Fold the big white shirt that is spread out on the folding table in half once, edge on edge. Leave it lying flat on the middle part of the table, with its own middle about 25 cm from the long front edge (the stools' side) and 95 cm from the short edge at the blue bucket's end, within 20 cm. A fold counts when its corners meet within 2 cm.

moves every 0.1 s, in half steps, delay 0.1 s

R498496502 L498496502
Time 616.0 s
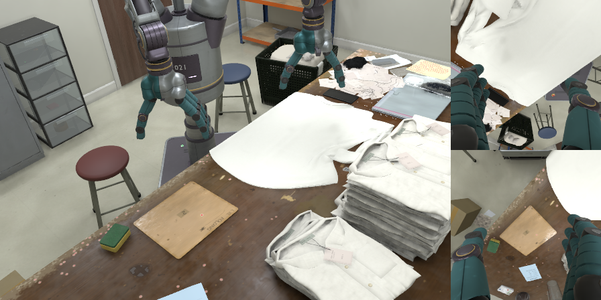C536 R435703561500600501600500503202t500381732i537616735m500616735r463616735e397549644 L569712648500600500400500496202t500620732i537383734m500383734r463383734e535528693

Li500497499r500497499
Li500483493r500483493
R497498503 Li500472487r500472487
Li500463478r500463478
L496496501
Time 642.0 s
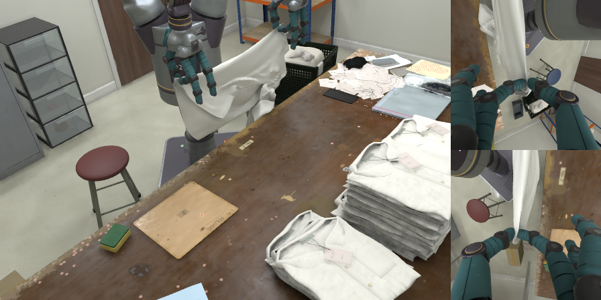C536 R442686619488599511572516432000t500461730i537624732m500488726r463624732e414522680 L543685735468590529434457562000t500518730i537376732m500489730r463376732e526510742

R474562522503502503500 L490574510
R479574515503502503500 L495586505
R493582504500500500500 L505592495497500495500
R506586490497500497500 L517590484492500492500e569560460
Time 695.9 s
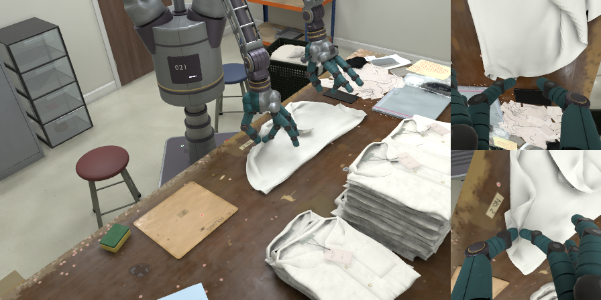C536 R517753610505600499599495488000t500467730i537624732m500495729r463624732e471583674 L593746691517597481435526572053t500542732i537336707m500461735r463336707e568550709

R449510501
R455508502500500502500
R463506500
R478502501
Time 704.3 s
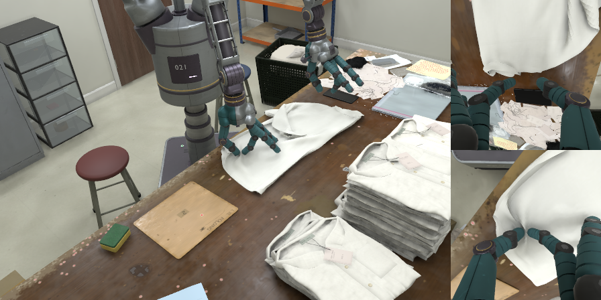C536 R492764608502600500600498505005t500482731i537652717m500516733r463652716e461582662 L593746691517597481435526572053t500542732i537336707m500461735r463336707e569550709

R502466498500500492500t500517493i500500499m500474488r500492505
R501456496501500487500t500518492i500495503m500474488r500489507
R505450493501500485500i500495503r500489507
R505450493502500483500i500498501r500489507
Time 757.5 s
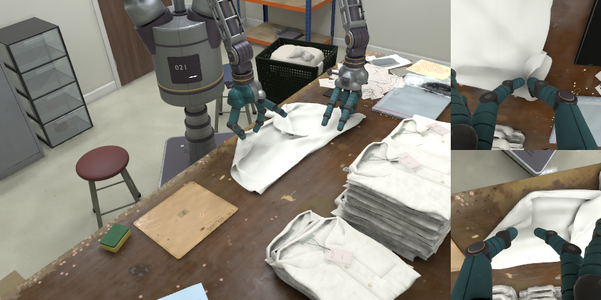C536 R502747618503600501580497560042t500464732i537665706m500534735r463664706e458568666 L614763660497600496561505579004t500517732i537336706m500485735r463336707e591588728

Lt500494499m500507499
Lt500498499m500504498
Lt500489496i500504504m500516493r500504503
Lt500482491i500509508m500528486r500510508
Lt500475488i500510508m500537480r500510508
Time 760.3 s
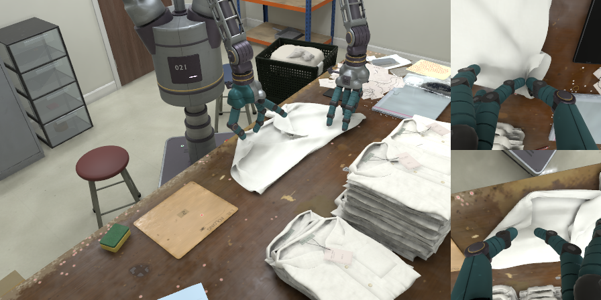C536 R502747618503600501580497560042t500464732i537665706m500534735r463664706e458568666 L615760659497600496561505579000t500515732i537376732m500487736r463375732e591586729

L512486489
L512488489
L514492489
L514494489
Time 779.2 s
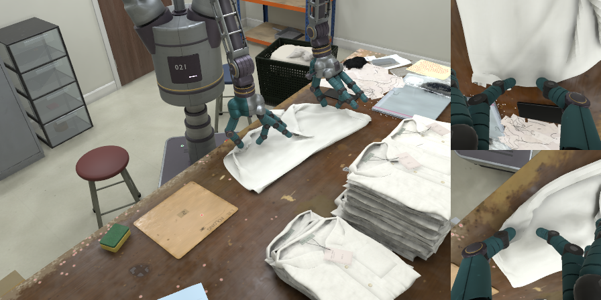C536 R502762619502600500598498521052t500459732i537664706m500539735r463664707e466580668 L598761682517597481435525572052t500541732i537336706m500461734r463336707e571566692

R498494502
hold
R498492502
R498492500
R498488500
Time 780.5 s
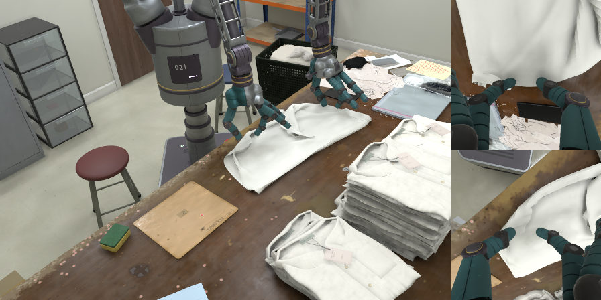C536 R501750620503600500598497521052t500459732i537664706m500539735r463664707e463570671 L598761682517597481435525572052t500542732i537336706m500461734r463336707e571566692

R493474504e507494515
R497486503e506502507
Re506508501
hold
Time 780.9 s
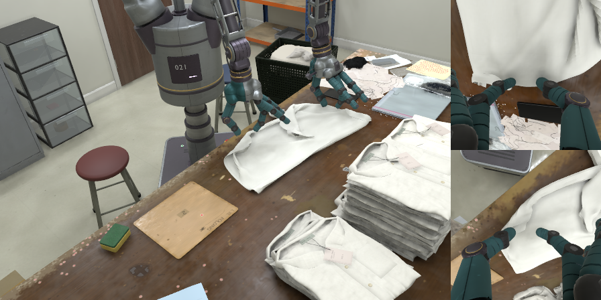C536 R500746621502600500598498521052t500459732i537664706m500539735r463664707e462566673 L598761682517597481435525572052t500542732i537336706m500461734r463336707e571566692

hold
R498498498500508498500
R497500497499516494500
R496502493498524492500
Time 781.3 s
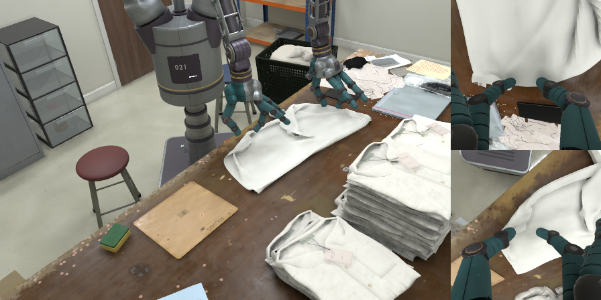C536 R500746620503600500598497517052t500459732i537664706m500539735r463664707e463566673 L598761682517597481435525572052t500542732i537336706m500461734r463336707e571566692

R496502491498528490500
R498502490498530490500
R496502491498530490500 Lt500502500
R498502492498530490500
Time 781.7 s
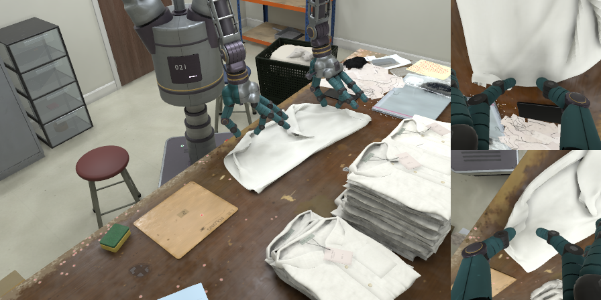C536 R500748618509600498600491497052t500459732i537664706m500539735r463664707e460566671 L598761682517597481435525572052t500542732i537336706m500461734r463336707e571566692

R498502490497528488500
R498502492497528488500
R496502491497530488500
R496502491498530490500
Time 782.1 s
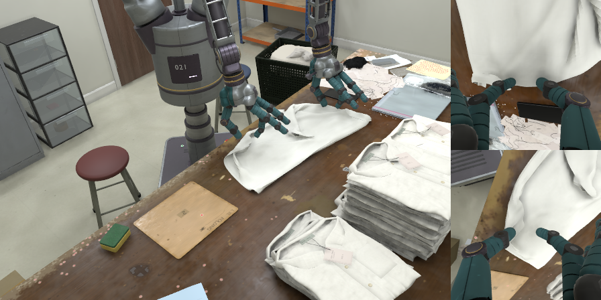C536 R501749616515599493596484476052t500459732i537664706m500539735r463664707e457565667 L598761682517597481435525572052t500541732i537336706m500461734r463336707e571566692

R496504491500528490500
R498504492500528490500
R496502493498526490500
R497502497498522492500 Lt500502501
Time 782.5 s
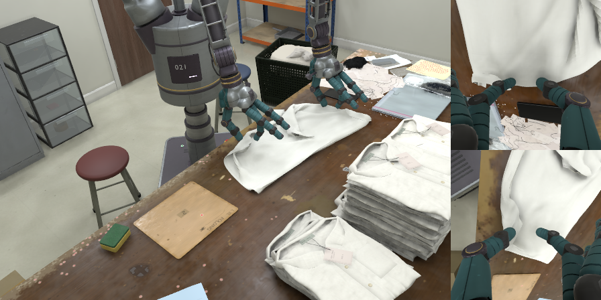C536 R501750613519597489587478456052t500459732i537664706m500539735r463664707e453565664 L598761682517597481435525572052t500541732i537336706m500461734r463336707e571566692

R497500497499516494500
R500498498499508496500
R498496500
hold
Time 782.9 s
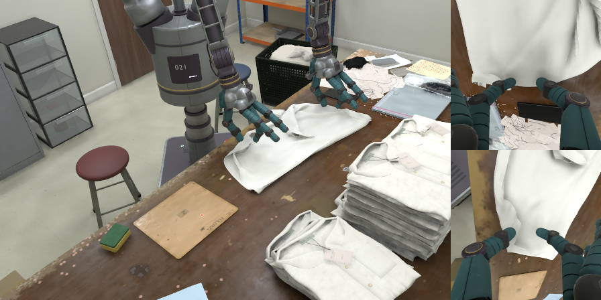C536 R501751612522597486581474448052t500459732i537664706m500539735r463664707e451565661 L598761682517597481435525572052t500541732i537336706m500461734r463336707e571566692

hold
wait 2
R500496502
hold
hold
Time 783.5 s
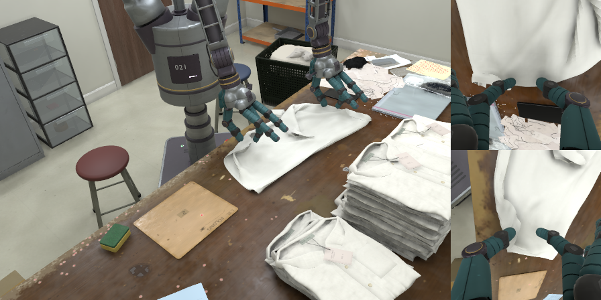C536 R501751612522597486581474448052t500459732i537664706m500539735r463664707e450565661 L598761682517597481435525572052t500541732i537336706m500461734r463336707e571566692

hold
R499498506500494502500t500505500m500495500
R500500508501488506500
R499502513502482510500t500505500m500495500
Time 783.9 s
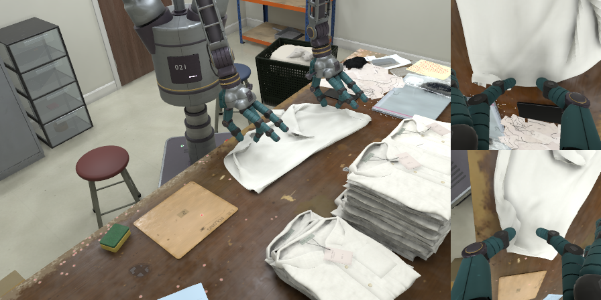C536 R501751612521597487582475449051t500459732i537664706m500538735r463664707e451565661 L598761682517597481435525572052t500541732i537336706m500461734r463336707e571566692

R499502515502478510500t500501500m500499500
R499502515505476511500t500506498i500496504m500491497r500496503
R499502513505478511500t500502500i500501500m500498500r500501500
R501502514503478512500t500504499i500498502m500494499r500499501e542522532
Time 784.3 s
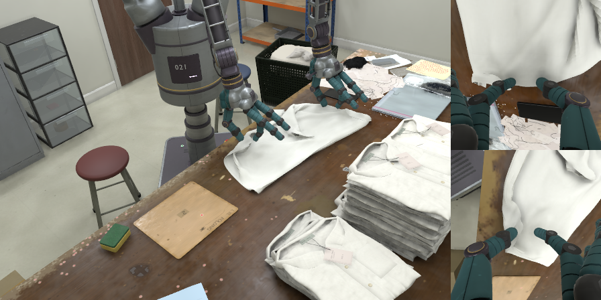C536 R501752615517598492591482462041t500464732i537664707m500533734r463663707e456567665 L598761682517597481435525572052t500541732i537336706m500461734r463336707e571566692

R500504516502478510500t500509498i500492506m500488497r500493506e537522529
R500504516502476510500t500501500i500500499m500498500r500500501e535522527
R497502515503478512500t500498501i500503497m500505502r500502498e532522524
R499504515503478512500e532524522
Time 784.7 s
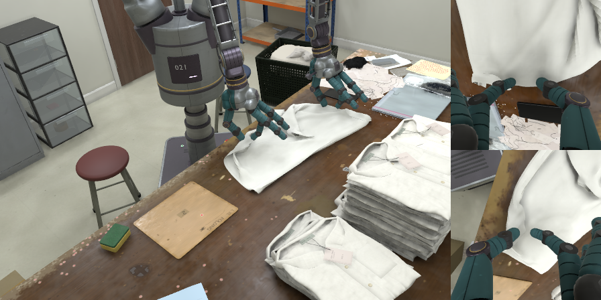C536 R501753618510599497597489477024t500470730i537658712m500523732r463659711e462570670 L598761682517597481435525572052t500541732i537336706m500461734r463336707e571566692

R499506515503478512500i500503498
R501518512502482508500m500502500
R500532508501488506500
R497536505
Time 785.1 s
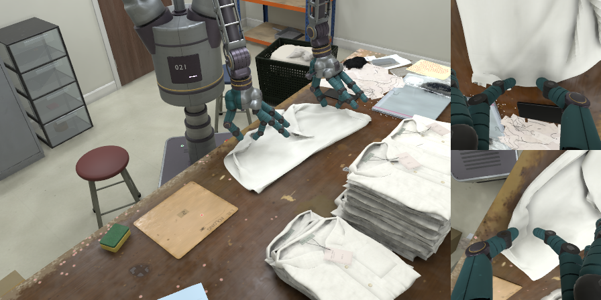C536 R501756621503600500600497493037t500466732i537664706m500531735r463664707e467574673 L598761682517597481435526572052t500541732i537336706m500461734r463336707e571566692

R497530503
R498514500498500498500
hold
hold
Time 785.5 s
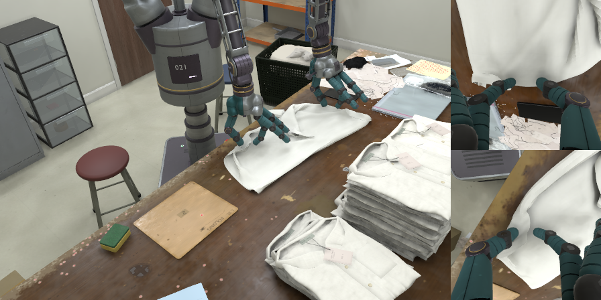C536 R500762621501600500600499495037t500466732i537664707m500531735r463664707e469580672 L598761682517597481435525572052t500541732i537336706m500461734r463336707e571566692

hold
R498498502t500502500m500497500
Rt500504500m500495500
hold
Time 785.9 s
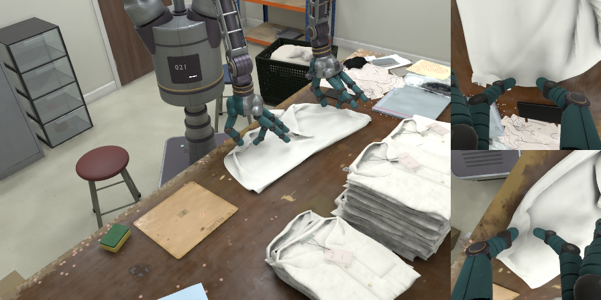C536 R500762621502600500600498495037t500466732i537664707m500531735r463664707e469579672 L598761682517597481435525572052t500541732i537336706m500461734r463336707e571566692

R498498502t500504500m500495500
Rt500504500m500495500
Rt500504500m500495500
Rt500504500m500495500
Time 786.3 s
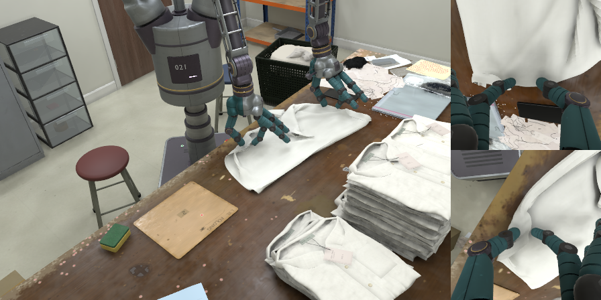C536 R500763621502600500600498495026t500471732i537664707m500525735r463664707e469580672 L598761682517597481435525572052t500541732i537336706m500461734r463336707e571566692

Rt500504500m500495500
Rt500504500m500495500
Rt500504500m500495500
R498496500t500504500m500495500
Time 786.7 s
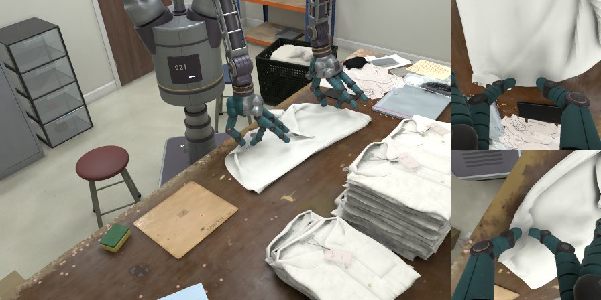C536 R500763621502600500600498495016t500475732i537664707m500519735r463664707e469580672 L598761682517597481435525572052t500541732i537336706m500461734r463336707e571566692

Rt500504500m500495500
Rt500504500m500495500
R498496502t500504500m500495500
R498494502t500504500m500495500
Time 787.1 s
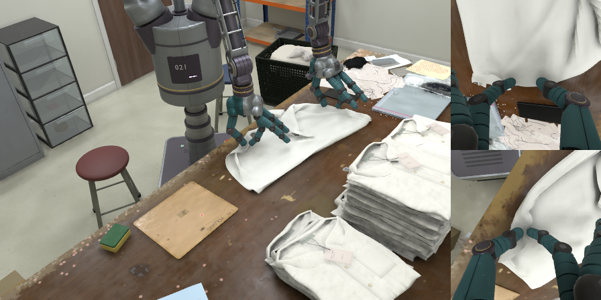C536 R500763621502600500600498495006t500480732i537664707m500514735r463664707e469580672 L598761682517597481435525572052t500541732i537336706m500461734r463336707e571566692

Rt500504500m500495500
Rt500504500m500494499
Rt500505500m500494499
Rt500502500m500497499
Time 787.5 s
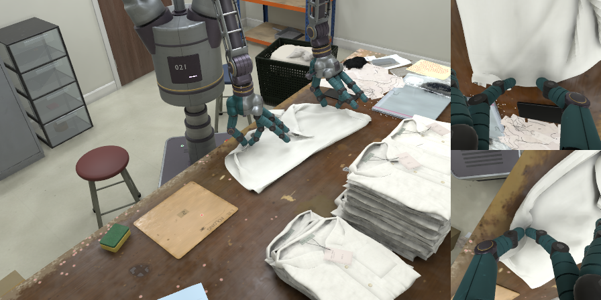C536 R500762621502600500600498495000t500483733i537664707m500510736r463664707e469579672 L598761682517597481435525572052t500541732i537336706m500461734r463336707e571566692

Rt500509496i500496503m500485493r500497503
R498494500t500517492i500490508m500472486r500492507
R500484500t500524489i500490508m500463480r500490508
R502472498i500490508r500490508
R503460497i500490507r500490508
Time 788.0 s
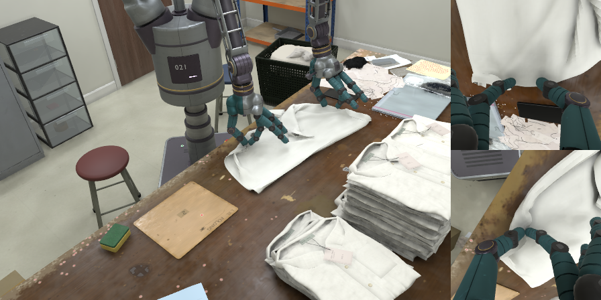C536 R501761621502600500600498495000t500483732i537655714m500510736r463655714e469579672 L598761682517597481435525572052t500541732i537336706m500461734r463336707e571566692

R505452495500498500500i500490507r500490507
R508448490500496500500i500489507r500489507
R510450488500494500500i500489507r500489507
R513450487502494500500i500489506r500489506e498486509
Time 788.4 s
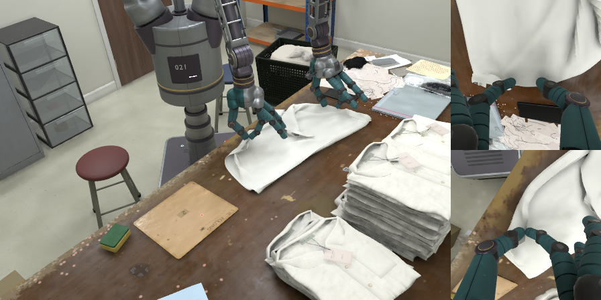C536 R502752619502600499600498497000t500483732i537643722m500510736r463643722e467573674 L598761682517597481435525572052t500541732i537336706m500461734r463336707e571566692

R514452489502494500500i500489506r500489506
R514452489500494498500i500489506r500490505
R513452487500494498500i500490505r500490505
R512456489
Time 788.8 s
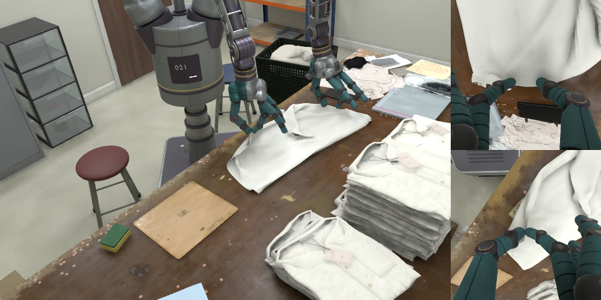C536 R505742616503600500600497502000t500483732i537629730m500510736r463630729e465567676 L598761682517597481435525572052t500541732i537336706m500461734r463336707e571566692

R510464490500498500500
R503478497500498500500
hold
hold
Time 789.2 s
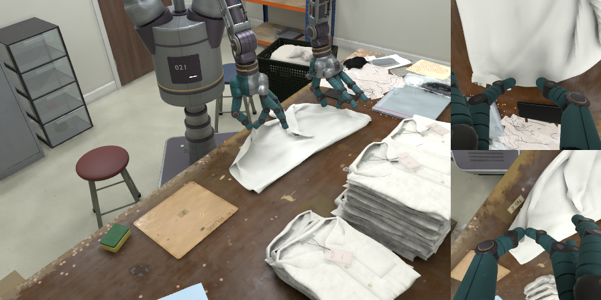C536 R507736614504600500600496504000t500483732i537625732m500510736r463625732e464564676 L598761682517597481435525572052t500541732i537336706m500461734r463336707e571566692

hold
hold
hold
Rr500499500
hold
hold
hold
hold
hold
hold
hold
hold
Lt500502500
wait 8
Lt500501501
hold
hold
hold
Lt500502501
hold
hold
R504488501
R511480502
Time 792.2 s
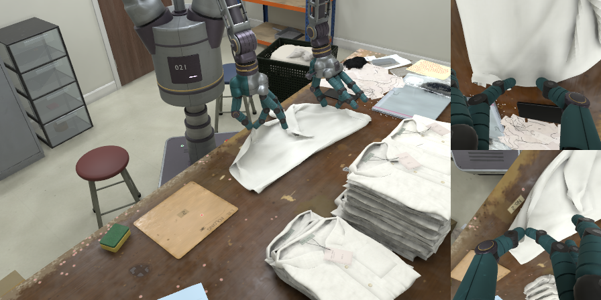C536 R507737614504600500600496504000t500483732i537625732m500510736r463624732e464564676 L598761682517597481435525572051t500541732i537336706m500461734r463336707e571566692

R516474500
R515476501
R508482500
R502490500
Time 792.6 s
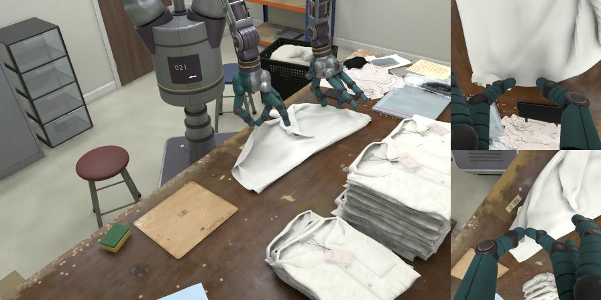C536 R510732614504600500600496504000t500483732i537625732m500510736r463624732e464563678 L598761682517597481435525572051t500541732i537336706m500461734r463336707e571566692

hold
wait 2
Lt500503500
hold
hold
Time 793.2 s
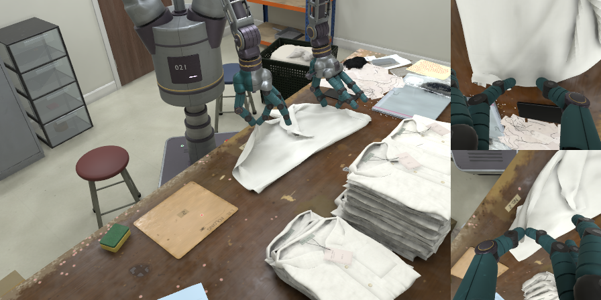C536 R510732614504600500600496504000t500483732i537625732m500510736r463624732e464563678 L598761682517597481435525572052t500541732i537336706m500461734r463336707e571566692

R488508509
R477520515
R468530520e505512495 Lt500502501
R467530518
R466532520
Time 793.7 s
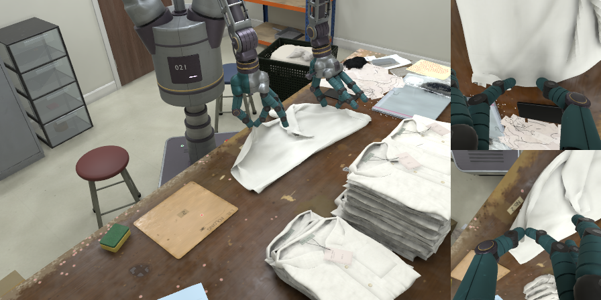C536 R507736616504600500600496504000t500483732i537625732m500510736r463624732e464563678 L598761682517597481435525572052t500542731i537336706m500461734r463336707e571566692

R464534522
R464534522
R468534522 Lt500502501
R476536520500498500500
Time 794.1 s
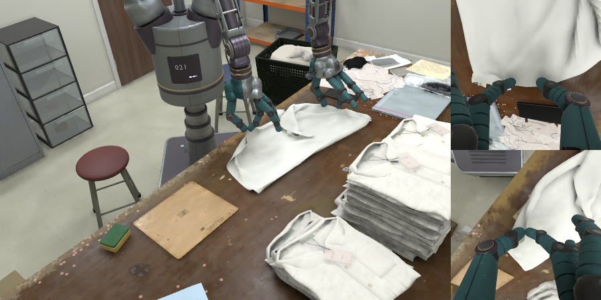C536 R500744620504600500600496504000t500483732i537625732m500510736r463624732e463564675 L598761682517597481435525572052t500542732i537336706m500461734r463336707e571566692

R484540520500494502500
R500542516500490502500
R515542513500488500500 L498500502
R527538510500490500500
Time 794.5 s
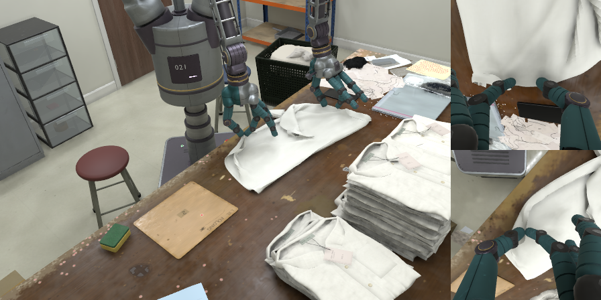C536 R497753624503600500600497508000t500483732i537625732m500510736r463624732e463569672 L598761682517597481435526572052t500541732i537336706m500461734r463336707e571566692

R531534511500494500500
R533526509
R528518506e523532511
R515508505
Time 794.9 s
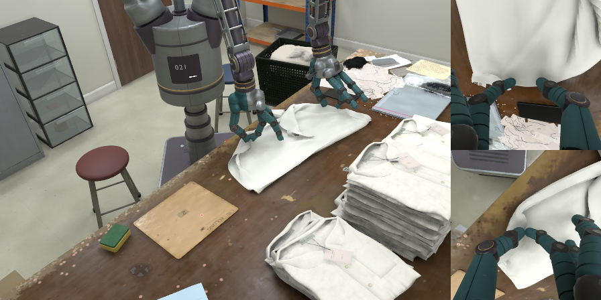C536 R504761626502600501599498512000t500483732i537625732m500510736r463624732e469578673 L598761682517597481435525572052t500541732i537336706m500461734r463336707e571566692

hold
hold
hold
R498496502500500498500
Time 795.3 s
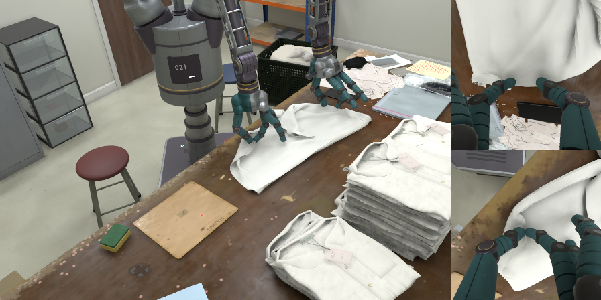C536 R506762626503600500599497512000t500483732i537625732m500510736r463624732e470579674 L598761682517597481435525572052t500541732i537336706m500461734r463336707e571566692

Rt500523489m500465481r500501500
Rt500512493i500510495m500479488r500511495
R500496500t500491498i500526485m500507496r500522488
Rt500477499i500529482m500527499r500529483
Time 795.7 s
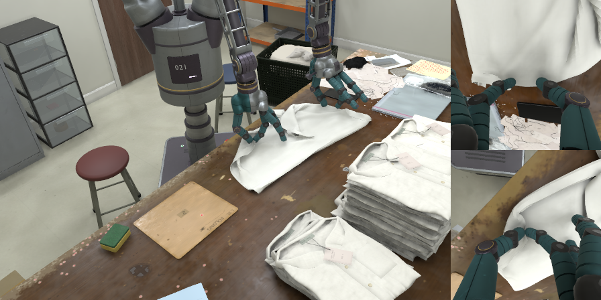C536 R506762626503600500599497512000t500483732i537629730m500510735r463630730e469578673 L598761682517597481435525572052t500541732i537336706m500461734r463336707e571566692

Rt500474500i500527482m500531500r500526483
R498498502t500480501i500518486m500525502r500520485
Rt500491501i500510492m500510501
Rt500498500
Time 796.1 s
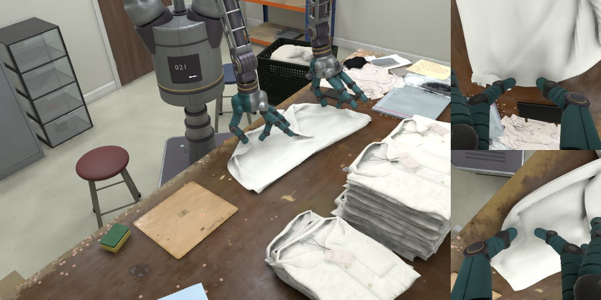C536 R506762626504600500599496512049t500460731i537660710m500537734r463659712e469579673 L598761682517597481435525572052t500541732i537336706m500461734r463336707e571566692

Ri500502499
Rm500499500
R500494502 Lt500503500
hold
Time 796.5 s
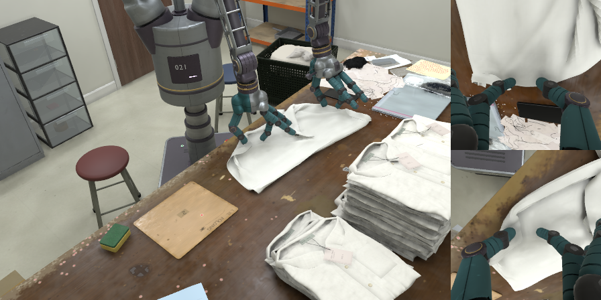C536 R506762626503600500599496512053t500459731i537665706m500540735r463664707e469579673 L598761682517597481435525572052t500541732i537336706m500461734r463336707e571566692

R500492502
R500492502
R500490502
R500488502
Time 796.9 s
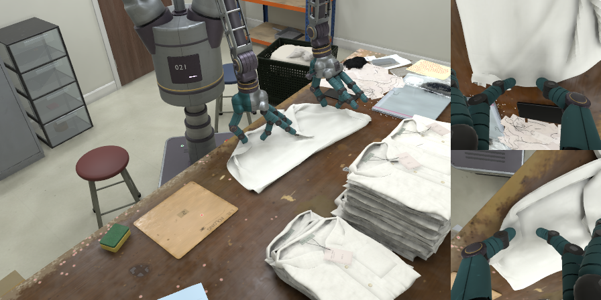C536 R507761626503600500599496512052t500459731i537664707m500539735r463664707e469578674 L598762682517597481435525572052t500542731i537336706m500461734r463336707e571566692

R498486502 Lt500502501
R498482502
R498476502
R498470502
